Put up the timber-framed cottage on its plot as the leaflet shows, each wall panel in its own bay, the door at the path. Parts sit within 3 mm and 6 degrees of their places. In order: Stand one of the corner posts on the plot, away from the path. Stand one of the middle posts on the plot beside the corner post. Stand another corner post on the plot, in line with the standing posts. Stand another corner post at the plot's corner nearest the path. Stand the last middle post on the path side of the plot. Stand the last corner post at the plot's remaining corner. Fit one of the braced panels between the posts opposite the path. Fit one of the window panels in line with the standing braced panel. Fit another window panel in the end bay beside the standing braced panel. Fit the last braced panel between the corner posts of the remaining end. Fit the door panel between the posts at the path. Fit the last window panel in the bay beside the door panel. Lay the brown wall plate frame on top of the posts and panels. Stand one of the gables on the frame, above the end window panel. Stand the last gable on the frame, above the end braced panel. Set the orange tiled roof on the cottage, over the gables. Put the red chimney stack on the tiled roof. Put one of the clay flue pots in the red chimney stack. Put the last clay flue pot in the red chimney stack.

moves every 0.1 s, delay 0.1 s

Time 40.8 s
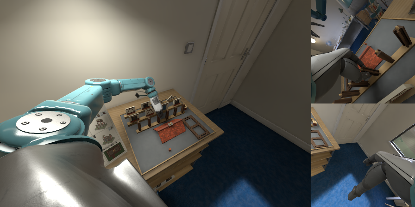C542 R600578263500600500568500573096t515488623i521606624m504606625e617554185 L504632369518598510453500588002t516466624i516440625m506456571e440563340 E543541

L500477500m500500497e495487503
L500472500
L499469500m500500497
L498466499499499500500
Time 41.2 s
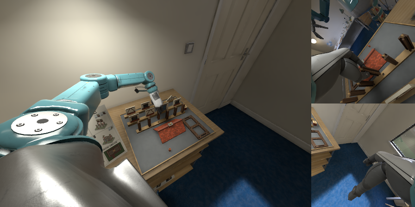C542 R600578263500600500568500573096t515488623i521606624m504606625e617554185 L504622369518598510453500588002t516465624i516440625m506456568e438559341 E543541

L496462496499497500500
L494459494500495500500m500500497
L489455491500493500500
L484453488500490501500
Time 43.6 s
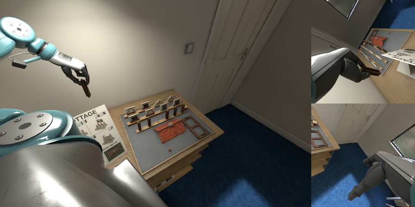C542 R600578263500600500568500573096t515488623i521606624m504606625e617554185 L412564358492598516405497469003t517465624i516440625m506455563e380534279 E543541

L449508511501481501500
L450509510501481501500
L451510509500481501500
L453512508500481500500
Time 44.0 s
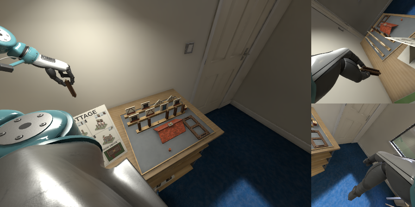C542 R600578263500600500568500573096t515488623i521606624m504606625e617554185 L389567362488598514417498444003t517465624i516440625m506455563e380534276 E543541

L456513507501481501500
L458513505501481501500
L459513503501481501500
L461514501501481501500
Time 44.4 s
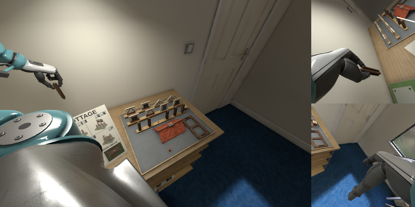C542 R600578263500600500568500573096t515488623i521606624m504606625e617554185 L370573364485598510436498423003t517465624i516440625m506455563e379535276 E543541

L463515500500481501500
L464515499500480500500
L466516497501481500500
L467517495501481501500
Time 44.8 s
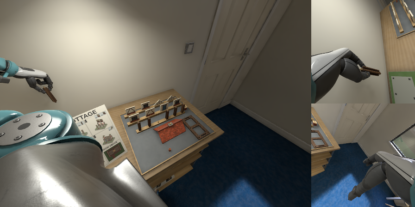C542 R600578263500600500568500573096t515488623i521606624m504606625e617554185 L354580364482598505461498408003t517465624i516440625m506455563e379536276 E543541

L468518494500481501500
L470518493500481501500
L471519492501481501500
L472520491501481501500
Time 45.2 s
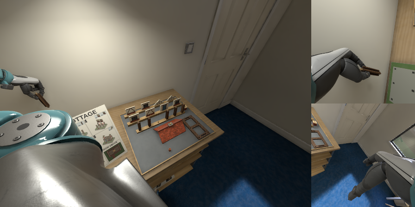C542 R600578263500600500568500573096t515488623i521606624m504606625e617554185 L341587361481598501488498401003t517465624i516440625m506455563e379538275 E543541

L473521489501481501500
L474523489500481501500
L475526488500481501500t500488496
L476528487500481501500
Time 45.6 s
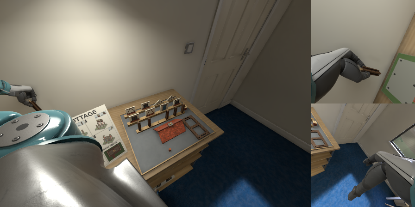C542 R600578263500600500568500573096t515488623i521606624m504606625e617554185 L329597356481598496516499401003t517465624i516440625m506455563e379540275 E543541

L477533486501481501500
L479537486501483501500
L484539489500487501500
L490537493500491501500
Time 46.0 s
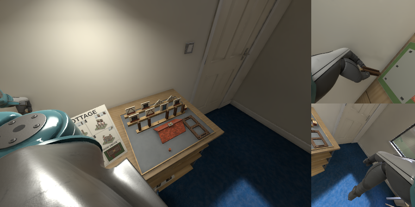C542 R600578263500600500568500573096t515488623i521606624m504606625e617554185 L320612350482598492541500409003t516465624i516440625m506455563e379544277 E543541

L495531497500495500500
L498523498
L500512500
hold
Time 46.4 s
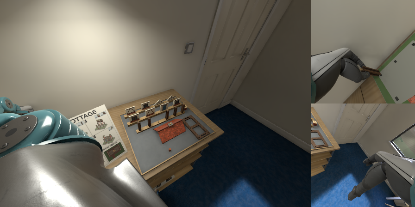C542 R600578263500600500568500573096t515488623i521606624m504606625e617554185 L318624349482598490547500412003t516465624i516440625m506455563e380552280 E543541

L500500500
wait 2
L500500499500499501500
L499500499500497501500
L499500499501496501500
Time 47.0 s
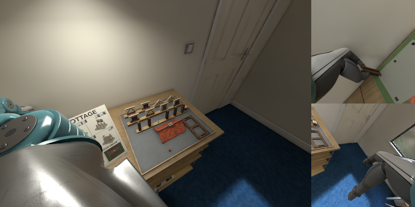C542 R600578263500600500568500573096t515488623i521606624m504606625e617554185 L318624349482598490547500412003t516465624i516440625m506455563e380552280 E543541

L499500499501496501500
L499500498501496500500
L499500499501496500500e500492503
L499500499500496501500t502488496e500492503
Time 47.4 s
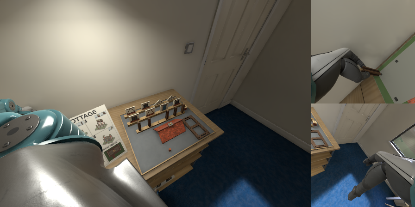C542 R600578263500600500568500573096t515488623i521606624m504606625e617554185 L317624348481598490553502415003t516465624i516440625m506455563e380550280 E543541

L499501499500497501500e500496502
L499503499
L499506499500499500500
hold
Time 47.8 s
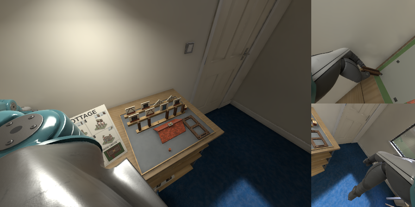C542 R600578263500600500568500573096t515488623i521606624m504606625e617554185 L317624348481598490556503417003t516465624i516440625m506455563e380548281 E543541

hold
L501500500
hold
hold
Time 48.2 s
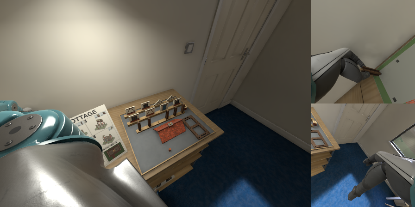C542 R600578263500600500568500573096t515488623i521606624m504606625e617554185 L317626348481598490557502418003t516465624i516440625m506455563e380549282 E543541

hold
L500503500
L500507500
L500509501500501500500
L500508501
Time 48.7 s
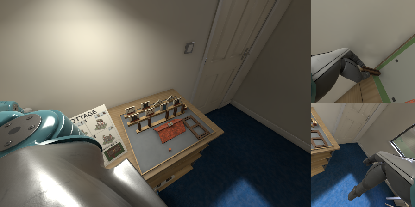C542 R600578263500600500568500573096t515488623i521606624m504606625e617554185 L317627348481598490557502418003t516465624i516440625m506455563e380550282 E543541

L500504500
hold
hold
hold
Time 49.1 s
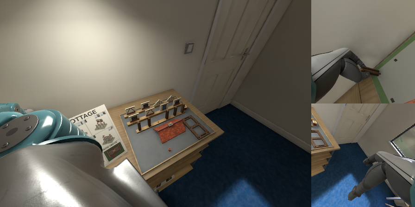C542 R600578263500600500568500573096t515488623i521606624m504606625e617554185 L317629348481598490556503417002t516465624i516440625m506455563e381551282 E543541

hold
Lt501494498i500506498
Lt499500500i500501500
Lt500501500i500499500
Lt500502500i500498500
L499501500i500498500
Lt500503500i500497500
Lt500507500i500494500m500502503
